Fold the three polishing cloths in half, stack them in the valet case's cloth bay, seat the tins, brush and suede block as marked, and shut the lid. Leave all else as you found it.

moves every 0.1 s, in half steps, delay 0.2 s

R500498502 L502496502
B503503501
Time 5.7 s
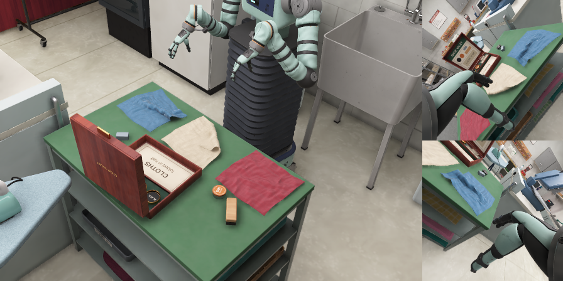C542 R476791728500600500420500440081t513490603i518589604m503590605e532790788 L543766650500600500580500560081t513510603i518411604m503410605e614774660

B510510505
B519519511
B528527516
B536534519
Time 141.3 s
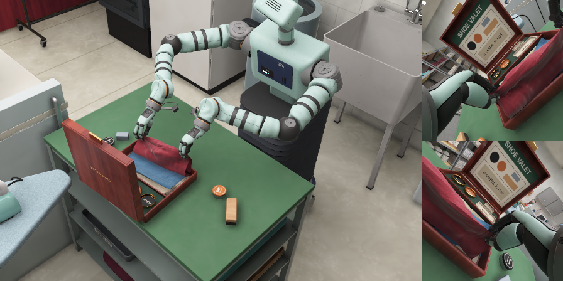C542 R446802589487598483439479424002t514537603i518550605m504553604e469756688 L489797560488598484562520576000t515460602i517448605m504455604e582767568

R500498498 L506496501
hold
hold
R502496502
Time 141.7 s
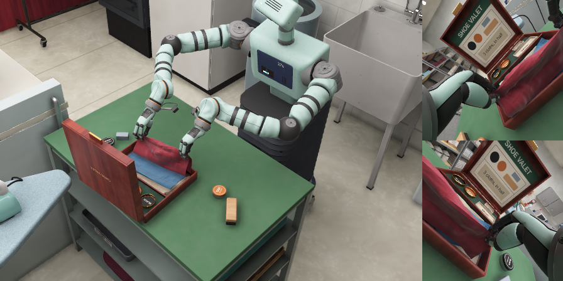C542 R445802588487598484439479424002t514537603i518550605m504553604e469756688 L489797560488598484562520576000t515460602i517448605m504455604e582768567

hold
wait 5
R497504494 L495504491
R491510487 L488512481
R488514483 L483514474
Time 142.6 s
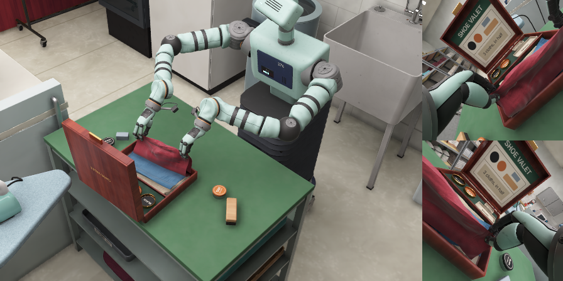C542 R445802588487598483439479424002t514537603i518550605m504553604e469756688 L489797559488598484562520576000t515460602i517448605m504455604e582768567

R484514478 L479514471
R484514478 L479518471
R486514480 L479522471e480494518
R488516483 L481524474
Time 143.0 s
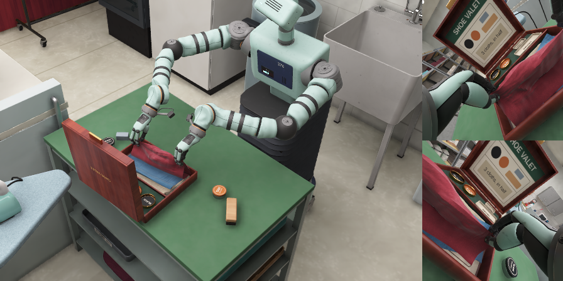C542 R442806584488598484439480424002t514537603i518550605m504553604e470758683 L484801553488598485562519576000t515460602i517448605m504455604e579768570

R488516485 L483524476
R491516487 L486526480
R493516489 L490526483
R495514491 L493526487
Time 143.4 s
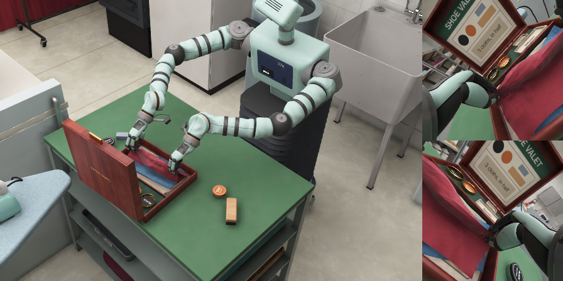C542 R438810579488598484438480424002t514537603i518550605m504553604e473761678 L479807547488598485562519576000t515460602i517448605m504455604e575767573

R499510494 L495522491
R500504498 L498512496
hold
L504496500
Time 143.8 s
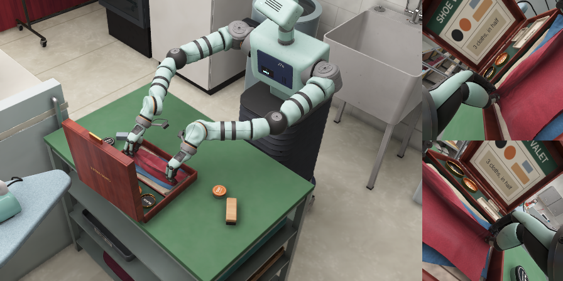C542 R436814577488598484438479424002t514537603i518550605m504553604e475763674 L477813544488598485562520576000t515460602i517448605m504455604e572769577

hold
hold
R498498498498500504500 L504496500498500504500
R495498491495500506500 L502496500495500506500
R495498489496500504500 L502498498496500504500
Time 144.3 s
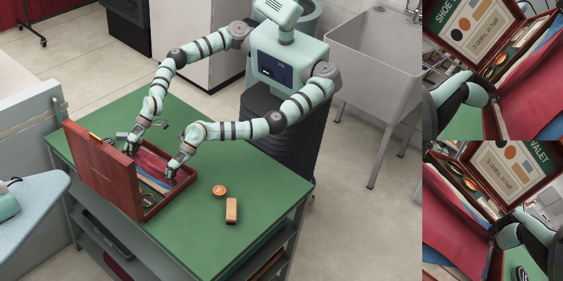C542 R436814577486598483439478424002t514537603i518550605m504553604e476764674 L476813544487598484562521576000t515460602i517448605m504455604e572769578

R495496491496500504500 L502498500496500504500
hold
R502496502498500502500
R504496502 L504496500
